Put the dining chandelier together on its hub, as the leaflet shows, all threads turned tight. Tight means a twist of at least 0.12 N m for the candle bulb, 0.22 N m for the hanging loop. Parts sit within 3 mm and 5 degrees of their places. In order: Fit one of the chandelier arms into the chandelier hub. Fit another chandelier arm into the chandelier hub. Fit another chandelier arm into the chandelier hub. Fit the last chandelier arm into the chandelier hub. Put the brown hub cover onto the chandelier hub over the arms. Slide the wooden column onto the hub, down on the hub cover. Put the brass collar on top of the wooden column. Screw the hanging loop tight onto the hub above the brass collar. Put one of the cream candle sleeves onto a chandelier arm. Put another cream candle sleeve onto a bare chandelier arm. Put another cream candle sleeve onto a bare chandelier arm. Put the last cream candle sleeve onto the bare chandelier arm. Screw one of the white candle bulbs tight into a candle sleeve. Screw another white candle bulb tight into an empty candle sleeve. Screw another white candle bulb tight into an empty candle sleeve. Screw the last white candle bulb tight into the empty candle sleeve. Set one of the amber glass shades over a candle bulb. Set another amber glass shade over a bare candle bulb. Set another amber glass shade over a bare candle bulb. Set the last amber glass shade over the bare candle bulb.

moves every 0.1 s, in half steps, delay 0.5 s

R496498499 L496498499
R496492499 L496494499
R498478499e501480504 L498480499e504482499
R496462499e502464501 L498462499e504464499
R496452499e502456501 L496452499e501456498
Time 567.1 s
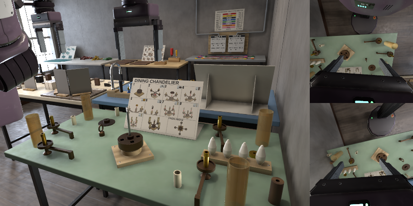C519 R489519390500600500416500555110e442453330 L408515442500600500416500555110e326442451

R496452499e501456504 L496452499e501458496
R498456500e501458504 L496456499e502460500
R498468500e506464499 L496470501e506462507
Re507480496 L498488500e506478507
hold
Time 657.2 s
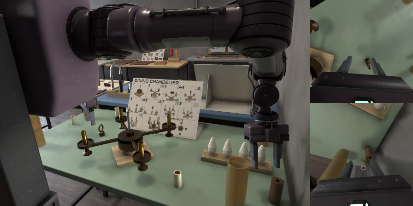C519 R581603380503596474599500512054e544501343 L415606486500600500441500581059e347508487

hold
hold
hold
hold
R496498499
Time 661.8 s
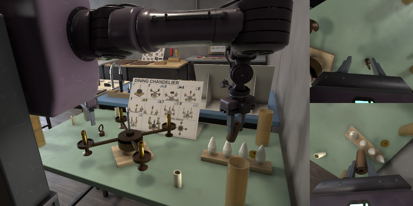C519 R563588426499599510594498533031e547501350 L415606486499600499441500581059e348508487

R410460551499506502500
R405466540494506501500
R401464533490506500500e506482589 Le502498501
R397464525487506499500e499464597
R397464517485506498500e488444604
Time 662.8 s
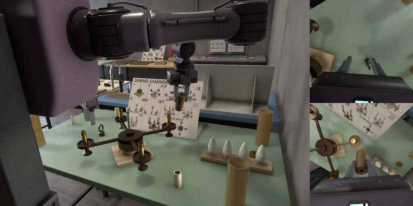C519 R515569455496600508598502522031e550494384 L415606486499600499441500581059e348508487

R396468488476506496500e405422583
R404476489476504496500e402434571
R417488490478504495500e407452558
R440502492485502498500e430472540
R470512495494500499500e461490524
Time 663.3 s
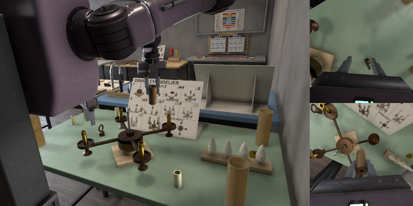C519 R489561455500599489599502516031e535472412 L415606486499600499441500581059e348508487

R493514496498500500500e482498513
R501514496e489498507
R499508496e491496504
hold
hold
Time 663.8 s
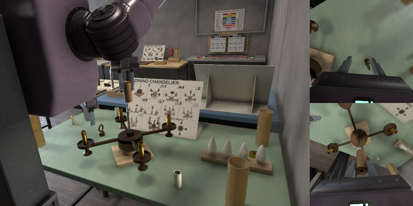C519 R468558453504595470599500512031e514460425 L415606487500600499441500581059e348508487

hold
hold
hold
hold
R503500495
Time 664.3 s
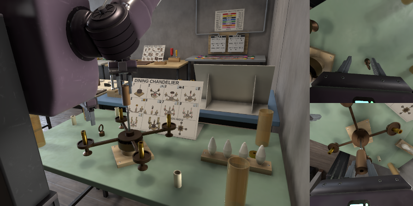C519 R467560453504595470599500512031e513459426 L415606486499600499441500581059e348508487

hold
R503500495
hold
hold
hold
R500502498
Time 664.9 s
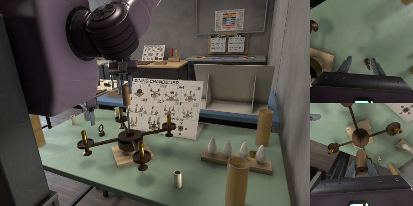C519 R467561452504595470599500512031e513459425 L415606486499600499441500581059e348508487

R500508498
R500510498
R500508498
R501506496
R501508496
R501508498
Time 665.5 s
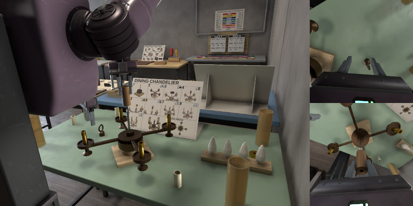C519 R468562452504595470599500512031e513460426 L415606486499600499441500581059e348508487

R500508498
hold
hold
hold
R501514496
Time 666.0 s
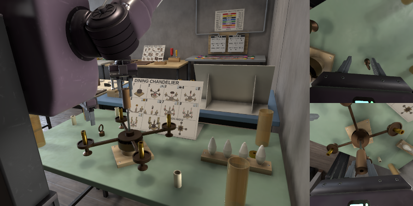C519 R468564452504595470599500512031e514461427 L415606486499600499441500581059e348508487

R501530498
R501544498
R501552498
R500562498
R500566498
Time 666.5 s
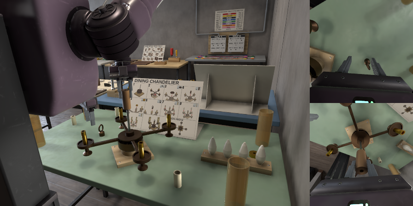C519 R467566452504595470599500512031e513462428 L415606486499600499441500581059e348508487

R501562496
R501552496
R501536498e489518513
R501522498
R500512498
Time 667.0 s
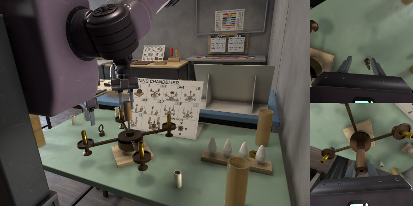C519 R467581452504595469599500512031e513472434 L415606487499600499441500581059e348508487

R500508498
R501504498
hold
hold
R501500498
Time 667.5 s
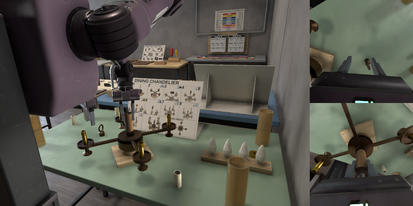C519 R467591452504595470599500512031e511477437 L415606486499600499441500581059e348508487

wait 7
R501500498500500500530
hold
hold
hold
hold
hold
R499496496
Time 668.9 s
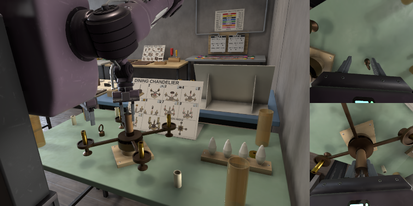C519 R467591452504595470599500512033e511477437 L415606486499600499441500581059e348508487

R500490498
R501480498
R501464498
R501446496500502500500
R501426498500504500500
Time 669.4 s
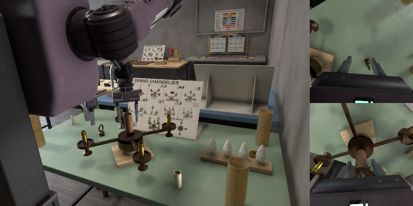C519 R467591452504595470599500512061e511477437 L415606486499600499441500581059e348508487

R509416496500512500500
R535424491500528500500
R565442486498544500500
R583474486498556500500e570500431
R592504488498564500500e570518433
